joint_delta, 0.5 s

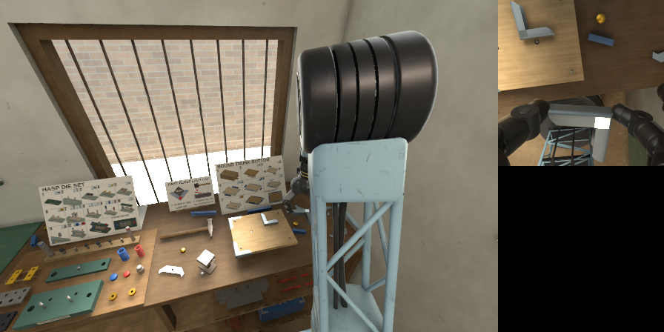R joints -20 15 -42 120 13 50 69, 548 -154 266, -1 0 -100, -16 -99 0, 71, tips 0 -49 176, 30 95 176, 0 46 178, -30 103 173. Torso joints 479. Base. Head -12 33. Camera 27 185 870, 82 -18 -55, -21 -98 0

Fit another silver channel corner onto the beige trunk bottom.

R468552433524580461814485t500508499i500500500m500489499r500505497 B500500500
